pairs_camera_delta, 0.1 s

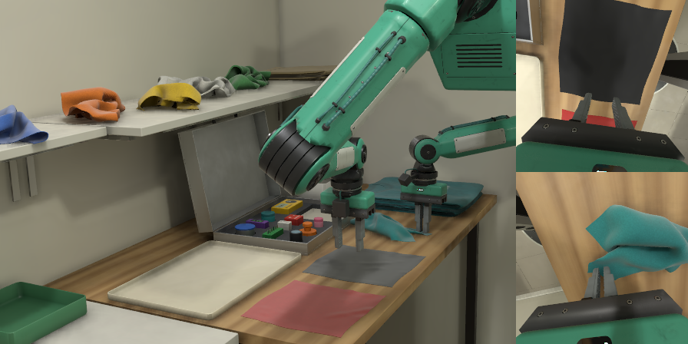R 435 147 1917, 2 98 18, -83 -9 55, 8. L 203 159 1614, 7 96 28, 85 9 -52, 40. Base. Camera 585, -4 -98 -21

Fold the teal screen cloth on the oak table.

R: position x=+1 y=+2 z=-1 rotation rx=-0.4 ry=+0.2 rz=-0.7 grip=-5 | L: position x=+0 y=+0 z=+0 | base forward=+0 left=+0 turn_left=+0.0
